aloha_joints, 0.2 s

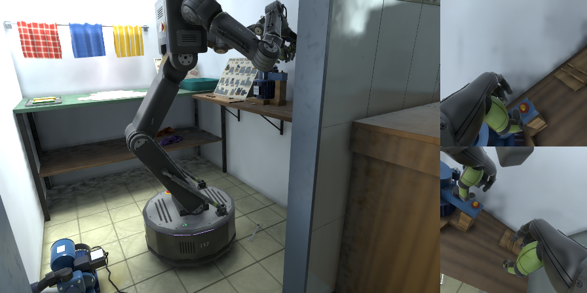R joints 43 34 -28 120 38 -102 35, 485 -185 1019, 0 0 -100, 99 14 1, 28, tips 15 17 124, 16 76 126, 7 44 74, -10 40 66, -22 39 59. L joints 68 14 -68 90 34 -83 68, 568 -26 986, 4 -14 -99, -100 1 -5, 20, tips 17 -23 106, 17 -71 107, 6 -44 74, -9 -40 66, -22 -39 60. Torso joints 456. Base. Camera -316 -1296 1027, 35 88 -32, 93 -38 -3
[1.190, 0.243, -1.193, 1.570, 0.597, -1.441, 1.195, 0.21, 0.017, -0.023, 0.106, 0.017, -0.071, 0.107, 0.006, -0.044, 0.074, -0.009, -0.040, 0.066, -0.022, -0.039, 0.060, 0.749, 0.599, -0.496, 2.097, 0.661, -1.776, 0.607, 0.29, 0.015, 0.017, 0.124, 0.016, 0.076, 0.126, 0.007, 0.044, 0.074, -0.010, 0.040, 0.066, -0.022, 0.039, 0.059, 0.456, 0.000, 0.000, 0.000]

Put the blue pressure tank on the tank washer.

[1.228, 0.235, -1.164, 1.575, 0.630, -1.483, 1.178, 0.21, 0.017, -0.023, 0.106, 0.017, -0.071, 0.107, 0.006, -0.044, 0.074, -0.009, -0.040, 0.066, -0.022, -0.039, 0.060, 0.749, 0.599, -0.496, 2.096, 0.661, -1.776, 0.607, 0.28, 0.015, 0.017, 0.124, 0.016, 0.076, 0.126, 0.007, 0.044, 0.074, -0.010, 0.040, 0.066, -0.022, 0.039, 0.059, 0.456, 0.000, 0.000, 0.000]
